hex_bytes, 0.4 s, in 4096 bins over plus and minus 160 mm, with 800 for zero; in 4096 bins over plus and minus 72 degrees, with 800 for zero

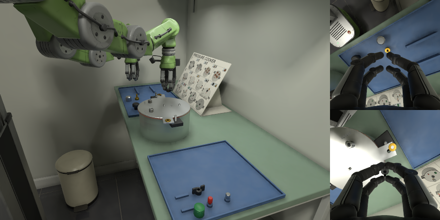R 15 293 923, 0 100 -2, 27 2 96, 0, tips 18 -7 145, 18 8 146, -18 7 146, -18 -8 145. L -192 316 1180, 0 100 0, 19 0 98, 5, tips 19 10 147, 18 -11 147, -18 -11 147, -18 11 146. Base. Camera 465, 0 41 91, 100 1 0

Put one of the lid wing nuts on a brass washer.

88086E82E7F77FE813FF48008008008008008008008008008008008007FC7FD7FE800800800F68800800800800800800800800800800800800800800800
